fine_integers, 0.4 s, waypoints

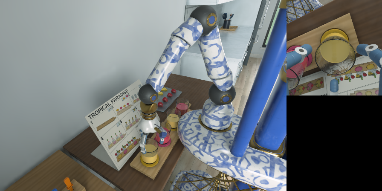R 274 290 133, 0 0 -100, 80 60 0, 90, tips 0 -53 146, 46 27 147, -47 27 146. Base. Camera 2 724 691, 48 -71 -52, -84 -54 -4
27447,29003,13275,-14067,-28037,-35,9024,0,-5262,14641,4583,2658,14686,-4661,2679,14648,0,0,0

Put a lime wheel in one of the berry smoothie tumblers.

28228,22134,17436,-16481,-26709,-88,9079,0,-5280,14641,4611,2684,14686,-4634,2654,14648,-2,34,4
